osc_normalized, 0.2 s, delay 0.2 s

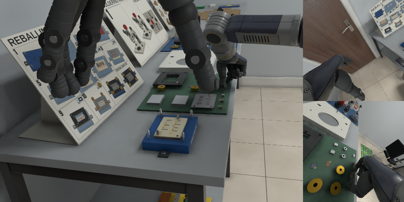R 337 -411 9, 0 1 -100, -27 -96 -1, 9, tips 18 30 107, 18 64 108, 6 43 74, -10 40 66, -21 39 60. L 362 289 303, 0 0 -100, -100 0 0, 96, tips 15 12 123, 21 -106 124, 4 -106 125, -13 -107 122, -28 -104 102. Base. Camera 272 521 390, 30 -86 -41, -95 -29 -9

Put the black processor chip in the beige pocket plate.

[0.000, 0.000, 0.000, 0.000, 0.000, 0.000, 0.98, 0.000, 0.000, 0.000, 0.000, 0.000, 0.000, 0.000, 0.000, 0.000, 0.000, 0.000, 0.000, 0.000, 0.000, 0.000, 0.000, 0.000, 0.000, 0.000, 0.000, 0.000, -1.00, 0.000, 0.000, 0.000, 0.000, 0.000, 0.000, 0.000, 0.000, 0.000, 0.000, 0.000, 0.000, 0.000, 0.000, 0.000, 0.000, 0.000, 0.000]
